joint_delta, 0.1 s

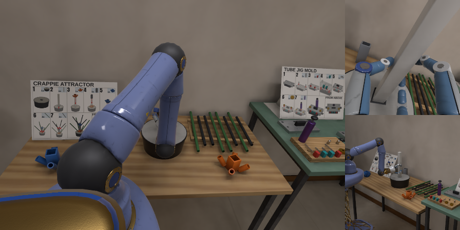R joints 36 61 -2 123 155 95 -91, 563 -244 214, 98 -19 1, -19 -98 1, 45, tips 0 -28 147, 27 15 146, -29 15 146. Torso joints 568. Base. Camera -218 -76 704, 82 -21 -53, -19 -98 8

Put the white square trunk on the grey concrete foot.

R518508517495490496485485t500517494i496490497m505489497 B500500500
